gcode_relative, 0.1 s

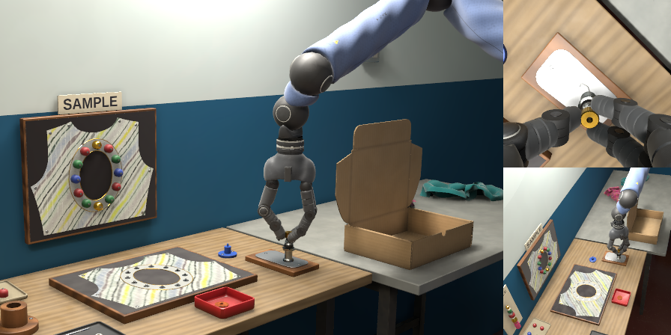R 730 40 83, 0 0 -100, -92 -40 0, 5, tips 0 -16 176, 15 13 177, -15 11 178. Camera 10 1419 526, 50 -84 -19, -86 -51 2

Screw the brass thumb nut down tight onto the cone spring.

G91 G1 X-0.5 Y-0.5 Z0.0 A0.0 B-0.1 C-10.9 S0.0
